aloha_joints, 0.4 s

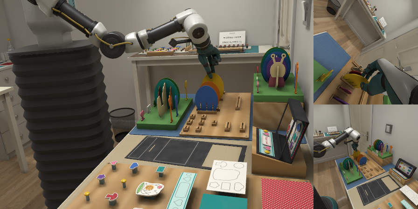R joints 43 1 66 32 -85 -76, 626 -156 109, 24 -8 -97, 27 96 -2, 13, tips 15 33 125, 24 60 125, 6 61 125, -10 40 66, -22 39 60. Torso joints 456. Base. Camera 445 -1313 383, -4 95 -31, 100 1 -9
[0.746, 0.015, 1.155, 0.552, -1.490, -1.322, 0.13, 0.015, 0.033, 0.125, 0.024, 0.060, 0.125, 0.006, 0.061, 0.125, -0.010, 0.040, 0.066, -0.022, 0.039, 0.060, 0.456, 0.000, 0.000, 0.000]

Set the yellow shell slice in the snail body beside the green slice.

[0.747, 0.014, 1.156, 0.551, -1.491, -1.320, 0.02, 0.015, 0.039, 0.125, 0.024, 0.055, 0.125, 0.006, 0.057, 0.125, -0.010, 0.040, 0.065, -0.021, 0.039, 0.059, 0.456, 0.000, 0.000, 0.000]
